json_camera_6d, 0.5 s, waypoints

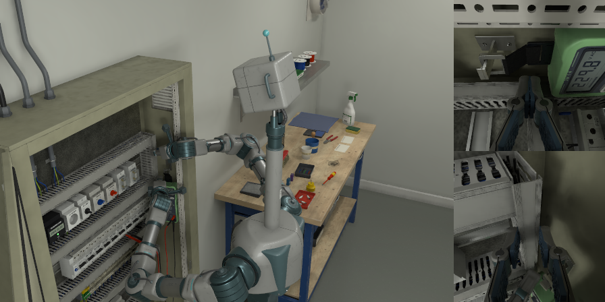R -290 3 1928, -63 4 78, 73 -30 61, 24. L -284 119 1979, -15 -38 91, -2 92 39, 0. Base. Camera 1427, -1 -90 -43
{"right": {"position": [-0.290, 0.003, 1.928], "rotation": [-0.260, -0.952, -0.162, 0.733, -0.304, 0.609], "gripper": 0.024}, "left": {"position": [-0.284, 0.119, 1.979], "rotation": [0.989, -0.039, 0.143, -0.020, 0.923, 0.385], "gripper": 0.000}, "base": [0.000, 0.000, 0.000]}

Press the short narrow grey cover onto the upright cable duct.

{"right": {"position": [-0.290, 0.001, 1.928], "rotation": [-0.252, -0.955, -0.157, 0.732, -0.294, 0.615], "gripper": 0.000}, "left": {"position": [-0.285, 0.120, 1.979], "rotation": [0.988, -0.035, 0.150, -0.025, 0.925, 0.379], "gripper": 0.000}, "base": [0.000, 0.000, 0.000]}
